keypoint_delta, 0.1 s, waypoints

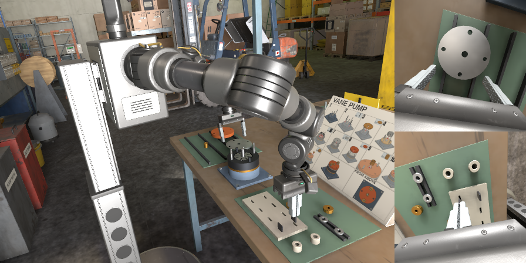R 224 521 630, 0 100 0, -94 0 -34, 3. L 127 535 1240, 9 97 -23, -93 0 -36, 110. Base. Camera 575, -4 37 93, 99 11 0

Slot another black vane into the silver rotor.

R491477547497500496504500505 L500499499 B500500500
